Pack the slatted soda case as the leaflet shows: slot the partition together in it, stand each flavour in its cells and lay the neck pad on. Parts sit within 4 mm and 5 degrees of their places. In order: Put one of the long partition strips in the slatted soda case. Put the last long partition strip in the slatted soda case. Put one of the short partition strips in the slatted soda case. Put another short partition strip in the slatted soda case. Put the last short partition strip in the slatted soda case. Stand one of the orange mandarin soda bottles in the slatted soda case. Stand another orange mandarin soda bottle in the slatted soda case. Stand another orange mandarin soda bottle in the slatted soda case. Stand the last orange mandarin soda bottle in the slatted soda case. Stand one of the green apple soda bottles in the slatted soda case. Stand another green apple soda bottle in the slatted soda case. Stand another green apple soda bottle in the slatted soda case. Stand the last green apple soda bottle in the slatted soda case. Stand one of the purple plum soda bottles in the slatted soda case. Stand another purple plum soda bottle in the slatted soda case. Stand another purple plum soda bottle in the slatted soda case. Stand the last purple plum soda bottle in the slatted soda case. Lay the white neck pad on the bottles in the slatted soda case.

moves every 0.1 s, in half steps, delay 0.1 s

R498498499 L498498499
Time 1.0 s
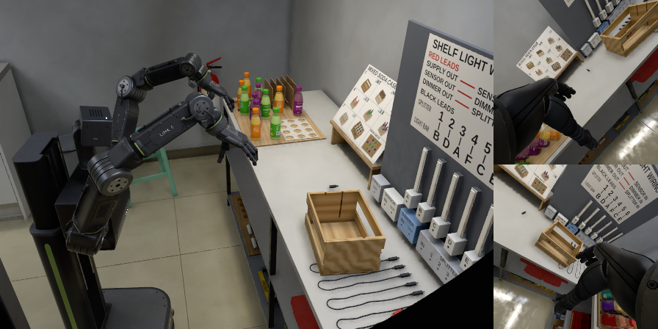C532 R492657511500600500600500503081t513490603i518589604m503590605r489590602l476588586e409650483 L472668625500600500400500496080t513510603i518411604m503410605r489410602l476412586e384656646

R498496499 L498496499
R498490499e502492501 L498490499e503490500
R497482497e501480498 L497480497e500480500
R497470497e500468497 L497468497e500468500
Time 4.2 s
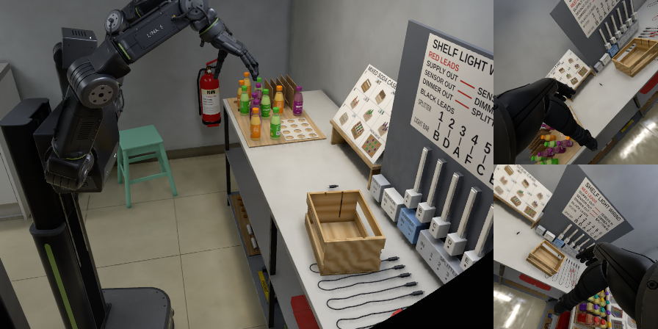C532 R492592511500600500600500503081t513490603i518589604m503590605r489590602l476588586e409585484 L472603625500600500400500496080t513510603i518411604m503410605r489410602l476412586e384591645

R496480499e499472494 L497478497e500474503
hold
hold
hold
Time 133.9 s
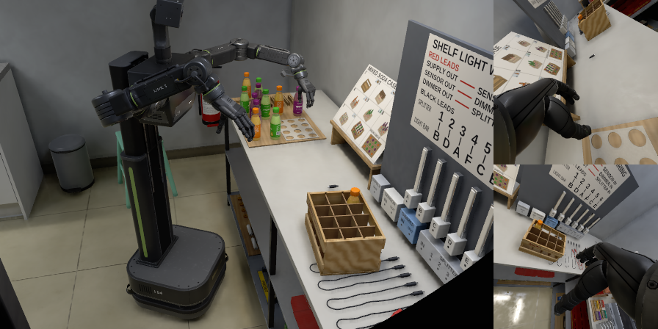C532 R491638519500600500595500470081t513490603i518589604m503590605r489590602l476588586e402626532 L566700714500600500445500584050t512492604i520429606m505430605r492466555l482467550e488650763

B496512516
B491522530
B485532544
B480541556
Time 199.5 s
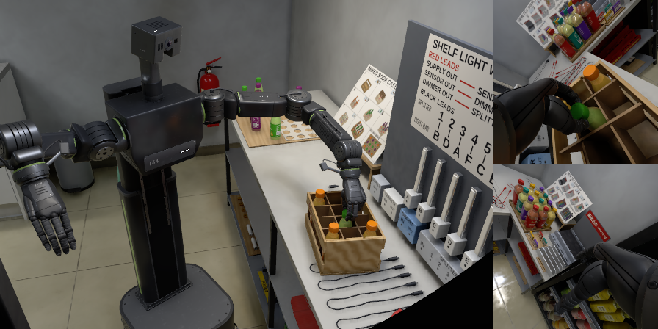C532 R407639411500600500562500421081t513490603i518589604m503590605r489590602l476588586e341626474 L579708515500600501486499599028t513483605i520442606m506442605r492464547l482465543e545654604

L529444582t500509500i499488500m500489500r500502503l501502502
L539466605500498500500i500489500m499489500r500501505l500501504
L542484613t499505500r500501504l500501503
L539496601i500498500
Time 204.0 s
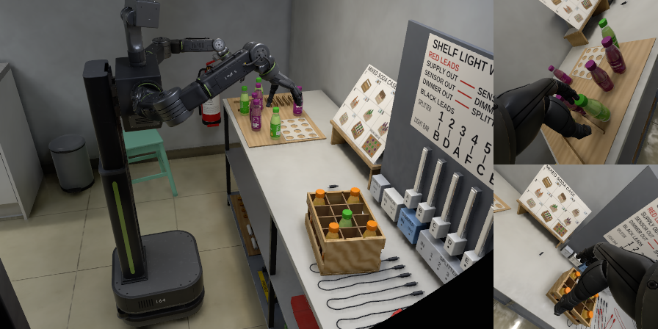C532 R529639572500600500597500524081t513490603i518589604m503590605r489590602l476588586e445626537 L484700792499600500404499526050t512492605i520430606m505429605r492466555l482468550e391652780

hold
hold
L504500498t500501500m500501500
L526506493
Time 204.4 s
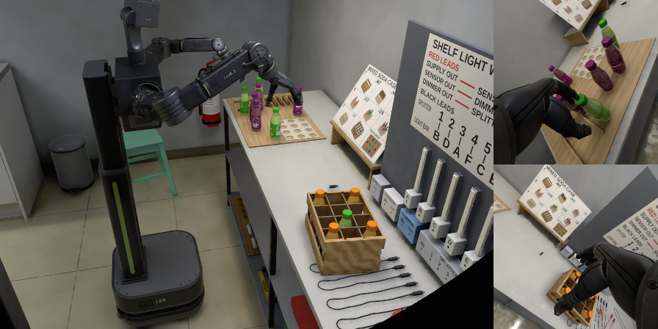C532 R529639572500600500597500524081t513490603i518589604m503590605r489590602l476588586e445626537 L484700792499600500404499526050t512492605i520430606m505429605r492466555l482468550e391653780

L548514488t500496500i500502500m500503500
L564528485t500499500
L561538485500500497500t500497500i500503500
L542546490t500498499m500503499
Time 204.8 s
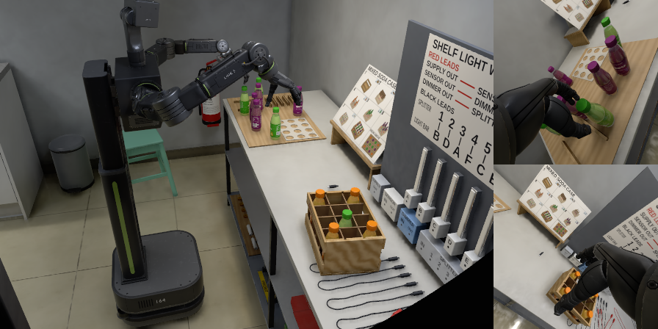C532 R529639572500600500597500524081t513490603i518589604m503590605r489590602l476588586e445626537 L492703790499600500404499527046t513490605i520431606m505432606r492466555l482468550e400654778

L518548494t501492499i500504499m500505499r500500498l500499499
L501534498t500500499i500501500m500501500r499500500l500499500
Lt500501500m500498500r500500501l500500501
L497504500r500500501
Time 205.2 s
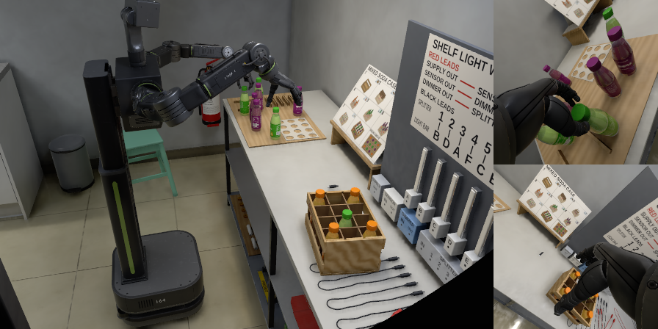C532 R529639572500600500597500524081t513490603i518589604m503590605r489590602l476588586e445626537 L496710789500600500404500527039t513487604i520434605m505435605r492466554l482467549e403657777

hold
hold
Lt500497500i500503499m500502500
Lt500494500i500505499m500505500
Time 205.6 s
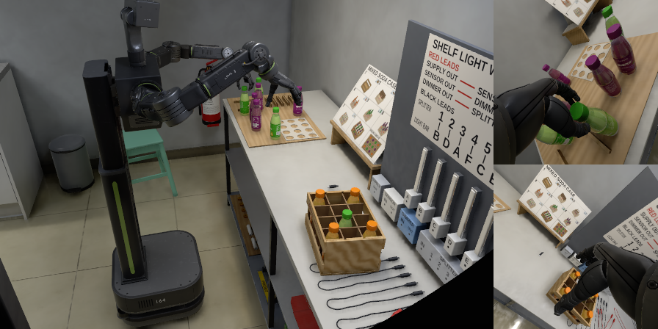C532 R529639572500600500597500524081t513490603i518589604m503590605r489590602l476588586e445626537 L496710789500600500404500527042t513488604i520434605m505433605r492466555l482467550e403657777

Li500505500
Li500504500m500504500
Lt500496500i500504500m500504500
Li500505500m500504500
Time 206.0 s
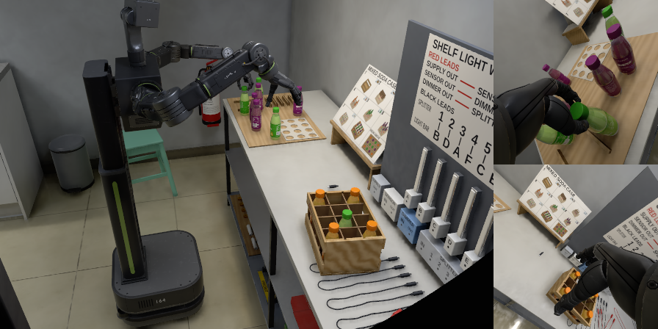C532 R529639572500600500597500524081t513490603i518589604m503590605r489590602l476588586e445626537 L496710789500600500404500527031t513483604i520439605m505438605r492466555l482467550e403657777

Lt500496500m500504500
Lt500499500i500504500m500504500
Lt500501500i500499500m500504500
Li500499500m500504500
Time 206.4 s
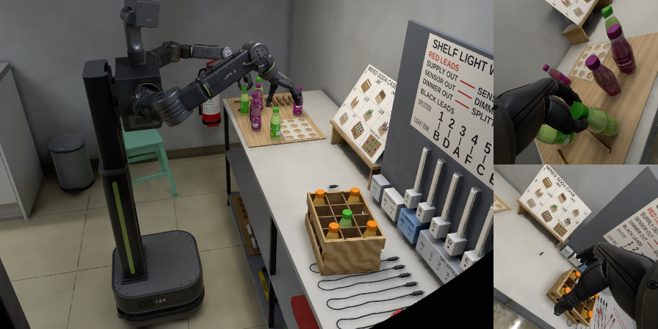C532 R529639572500600500597500524081t513490603i518589604m503590605r489590602l476588586e445626537 L496710789500600500404500527027t513482605i520442605m505443605r492466555l482467550e403657777

Lm500504500
Lt500495499i500503499m500501499l500500499
Lt500490498i499505499m500502499r500500498l500500498
Lt500492499i500504499m500501499
Lm500503499r500500497l501500498
Lt501493499i500504500l501500498
Lt501491498i499505499m500504498r500500498
Lr500500498l500500498
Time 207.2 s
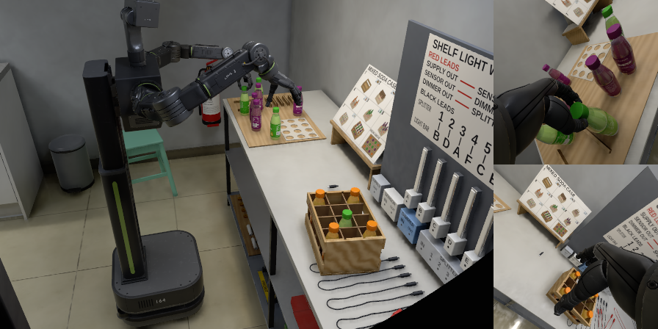C532 R529639572500600500597500524081t513490603i518589604m503590605r489590602l476588586e445626537 L496710789500600500404500527024t513480604i520443605m505444605r492466552l483467547e403657777

Li499505499m500505499r500500498l500500498
Lr500500498
L498496499
L498478499r500500498l500499498
L498454499
L498418499t500490498i499506499m500505498
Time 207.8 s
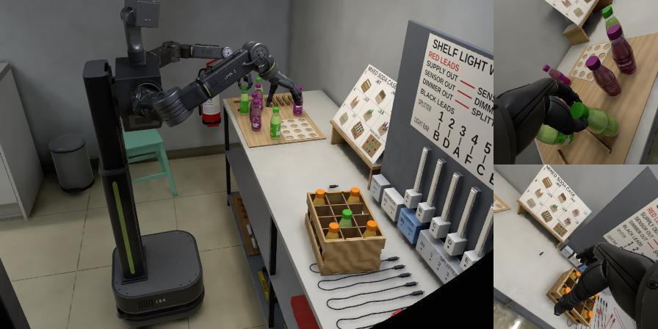C532 R529639572500600500597500524081t513490603i518589604m503590605r489590602l476588586e445626537 L496708789500600500404500527024t513480604i520443605m505444605r492466549l482467544e403656777

L498390499t501488498m500506498r499499499l500499499
Re502500501 L500372497t501487497i499507498e506458499
L501368496500498500500t501486497e512454497
L509370489500494500500r500499499l500499499e518454494
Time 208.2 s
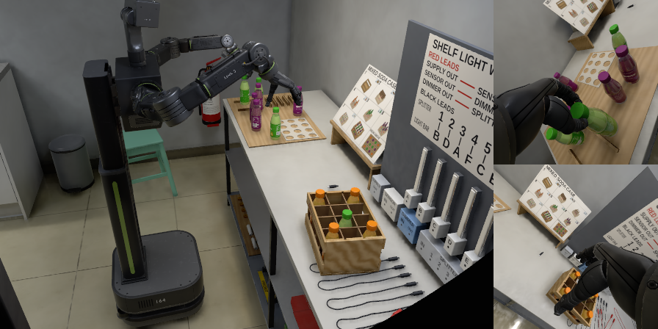C532 R529639572500600500597500524081t513490603i518589604m503590605r489590602l476588586e445627537 L496688789501600500403501526023t513480604i520444605m505444605r491466548l482466543e402650778

L516378480499490502500m500506497e529456490
L533392465500482500500r500499499
L546410452502472501500
L562436439502464501500
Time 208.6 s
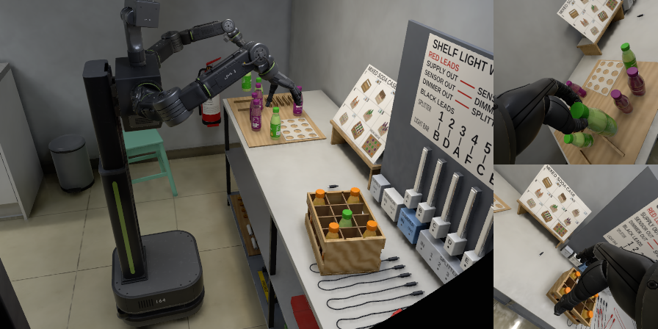C532 R529639572500600500597500524081t513490603i518589604m503590605r489590602l476588586e445627537 L501670784500600500401500517023t513480605i520444605m506444605r492465547l482465542e408643776

L568460431500460500500
L574480426500458500500
L574490426501458498500
L574494426501458498500
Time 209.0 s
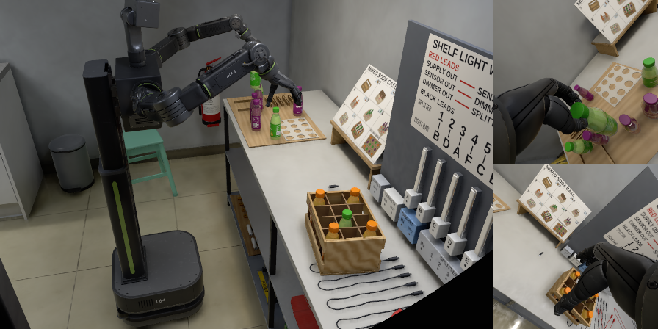C532 R529639572500600500597500524081t513490603i518589604m503590605r489590602l476588586e445627537 L514665773499600500400499492023t513480605i520444605m506444605r491465547l482465542e418638771

L573496425501458498500e573476451
L570496428501458498500e576476443
L567498433501460498500e576478438
L554498446501468498500e564486443
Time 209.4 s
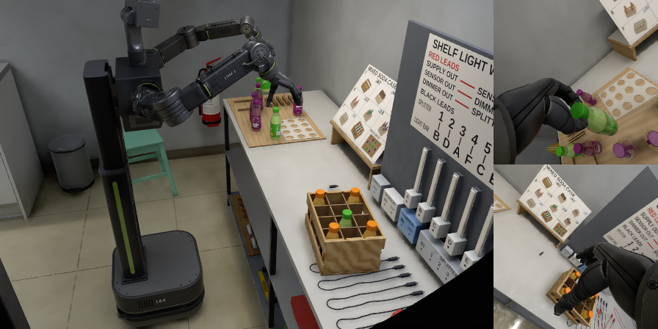C532 R529639572500600500597500524081t513490603i518589604m503590605r489590602l476588586e445627537 L527665760499600500405499468023t513480605i520444605m506444605r491465547l482465542e430634762

L538498459501476498500e550490453
L522498476500486500500
hold
hold
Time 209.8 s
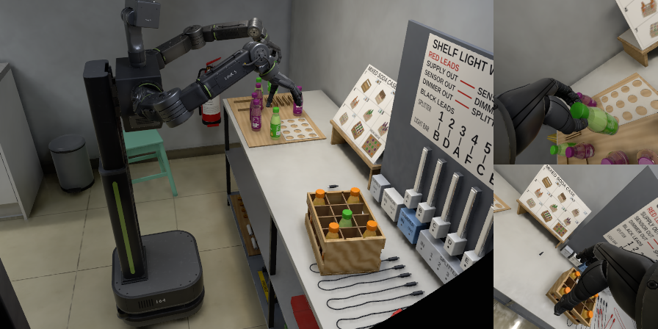C532 R529639572500600500597500524081t513490603i518589604m503590605r489590602l476588586e445627537 L532665755499600500409499458023t513480605i520444605m506444605r491465547l482465542e437633756

hold
hold
hold
L494498501
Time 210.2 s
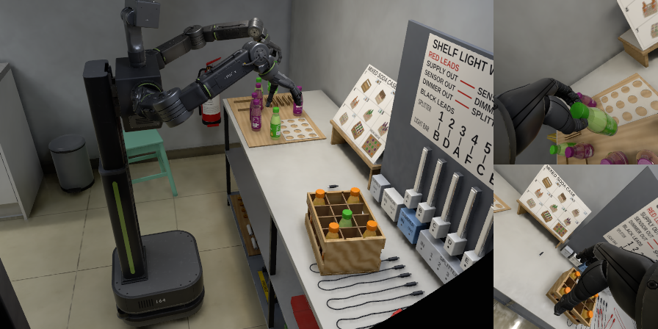C532 R529639572500600500597500524081t513490603i518589604m503590605r489590602l476588586e445627537 L532665755499600500409499458023t513480605i520444605m506444605r491465547l482465542e437633756

hold
hold
L496496502
hold
hold
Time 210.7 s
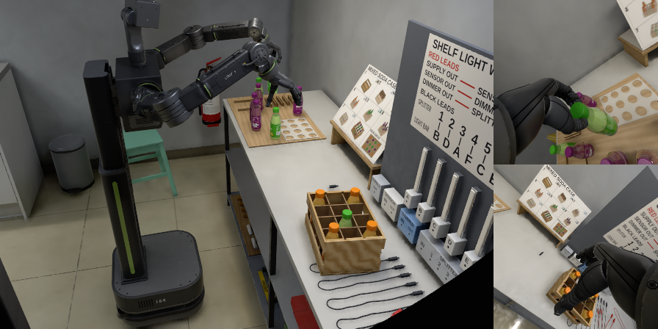C532 R529639572500600500597500524081t513490603i518589604m503590605r489590602l476588586e445627537 L532665755499600500409499458023t513480605i520444605m506444605r491465547l482465542e437633756

hold
B501500498
B502499492
L497498500 B504497483
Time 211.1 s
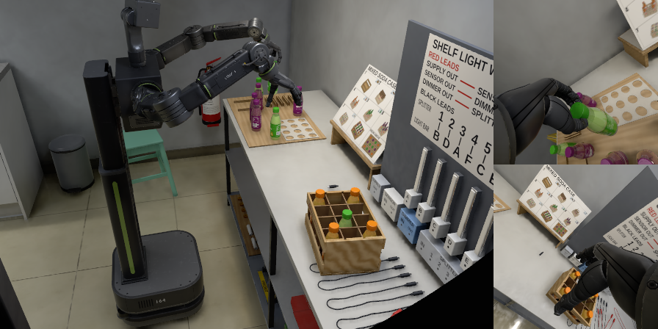C532 R529639571500600500597500524081t513490603i518589604m503590605r489590602l476588586e444627536 L533665755499600500409499458023t513480605i520444605m506444605r491465547l482465542e438633756

B507496474
B509495465
B511493456
B513492449
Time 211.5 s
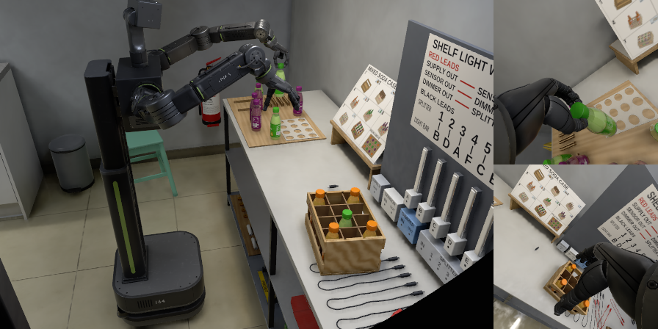C532 R525639558500600500599500516081t513490603i518589604m503590605r489590602l476588586e437627529 L545665741499600500406499466023t513480605i520444605m506444605r491465547l482465542e452633748

B516491442
B517490435
B518488429
B519487424
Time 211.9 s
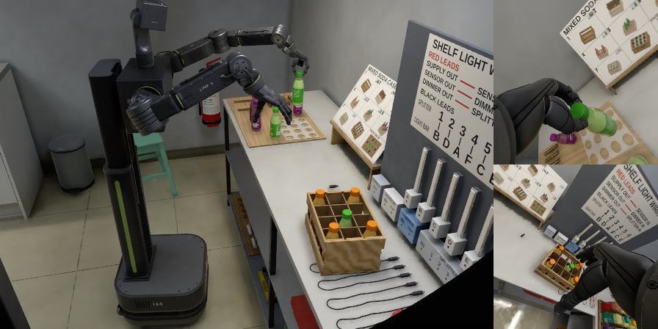C532 R515639532500600500600500498081t513490603i518589604m503590605r489590602l476588586e422627518 L566665708499600500401499483023t513480605i520444605m506444605r491465547l482465542e477633731

B520487420
Li499507498m499505499r500499500 B521487418
B521486416
B522486415
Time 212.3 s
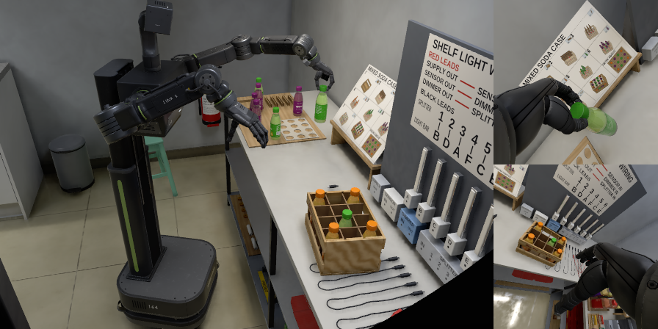C532 R493639500500600500597500475081t513490603i518589604m503590605r489590602l476588586e399627508 L584665659499600501400499506023t513480605i520444605m505444605r492464547l482465542e503633702

B522486415
B521486416
B520486418
L495496503498500499500 B520487422
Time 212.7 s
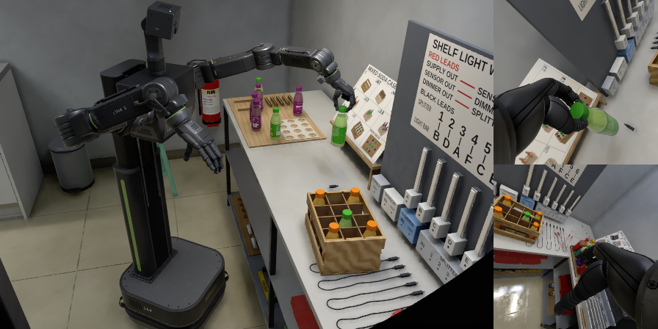C532 R464639473500600500588500452081t513490603i518589604m503590605r489590602l476588586e375627504 L591665605499600501405499531023t513480605i520444605m505444605r492464547l482465542e523633666

B519488426
B517489432
B516490437
B515491444
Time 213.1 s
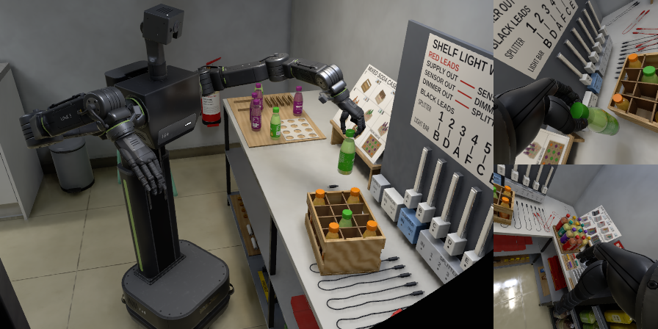C532 R434639456500600500576500435081t513490603i518589604m503590605r489590602l476588586e354627505 L585665559500600500413500550023t513480605i520444605m505444605r492464547l482465542e532633634

B513492451
B510494460
L499496504 B508495468
B506497477
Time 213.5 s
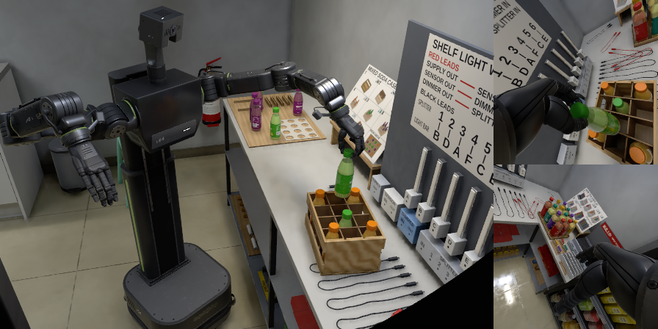C532 R413639448500600500566500425081t513490603i518589604m503590605r489590602l476588586e342627508 L577665530500600501421500561023t513480605i520444605m505444605r492464547l482465542e534633614

B504498486
hold
hold
hold
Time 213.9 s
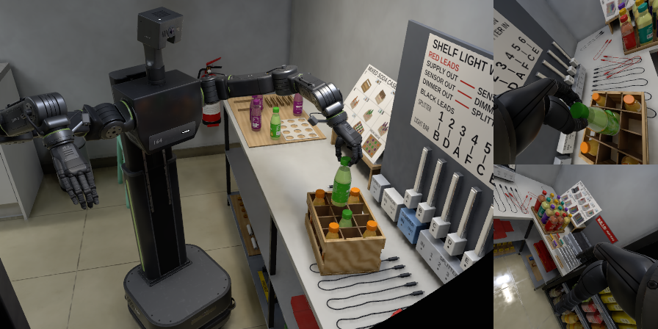C532 R407639447500600500564500423081t513490603i518589604m503590605r489590602l476588586e339627508 L574665523500600500423500564023t513480605i520444605m505444605r492464547l482465542e534633610

hold
hold
hold
L506504515
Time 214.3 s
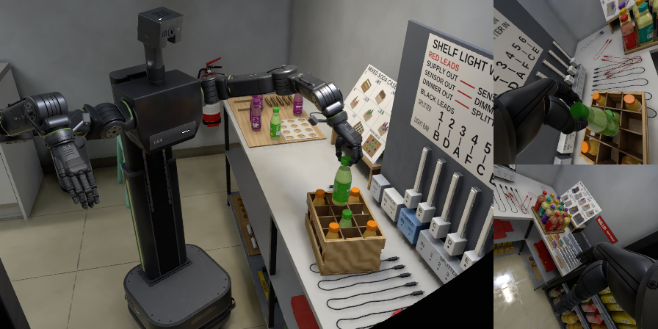C532 R407639447500600500564500423081t513490603i518589604m503590605r489590602l476588586e340627508 L574665523500600500423500564023t513480604i520444605m505444605r492464547l482465542e534633610

L512510530
L519520541498500499500
L517524542
L515524533
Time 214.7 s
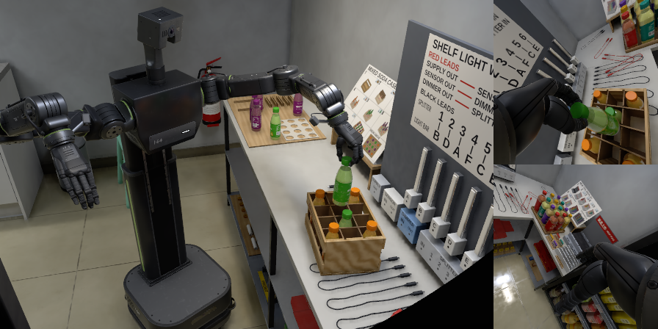C532 R407639447500600500564500423081t513490603i518589604m503590605r489590602l476588586e340627508 L577668527500600500423500564023t513480604i520444605m505444605r492464547l482465542e536635615

L508520519
L501518508
L497516503
L497518503
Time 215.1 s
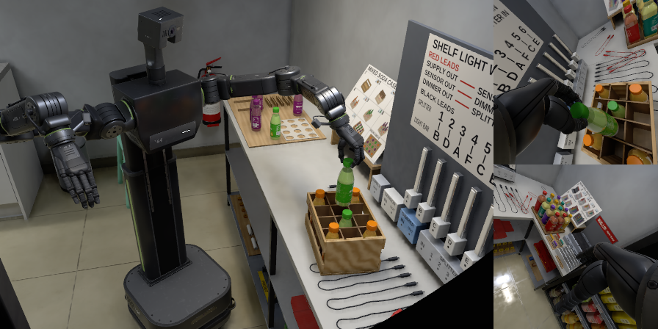C532 R407639447500600500564500423081t513490603i518589604m503590605r489590602l476588586e340627508 L578672530500600500423500564023t513480604i520444605m505444605r492464547l482465542e537637618

L497520503
L499530504
L500538503
L500538503
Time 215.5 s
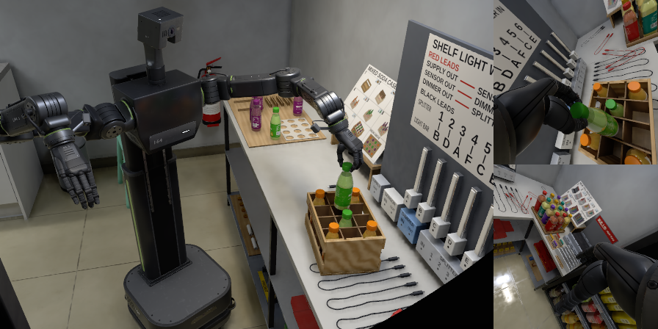C532 R407639447500600500564500423081t513490603i518589604m503590605r489590602l476588586e340627508 L578676530500600500423500564023t513480604i520444605m505444605r492464547l482465542e538640618

L499530502
L497518503
hold
hold
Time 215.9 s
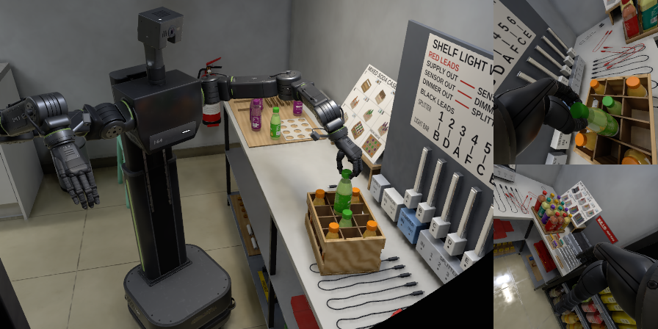C532 R407639447500600500564500423081t513490603i518589604m503590605r489590602l476588586e340627508 L578682530500600500423500564023t513480604i520444605m505444605r492464547l482465542e538642618

hold
hold
hold
hold
